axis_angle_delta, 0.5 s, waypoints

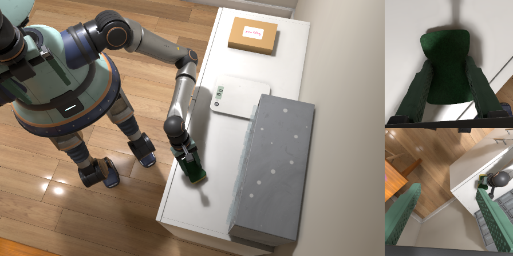R 283 21 1370, 0 0 -100, 0 100 0, 80. L 460 261 822, 43 1 -90, 1 -100 -1, 44. Camera 759 144 1972, -35 16 -92, 50 86 -4

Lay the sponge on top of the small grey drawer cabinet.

right position: 0.1 0.0 0.0
left position: 0.2 1.8 9.7; rotation: -0.03 0.00 1.00 7.5; gripper: 4.3
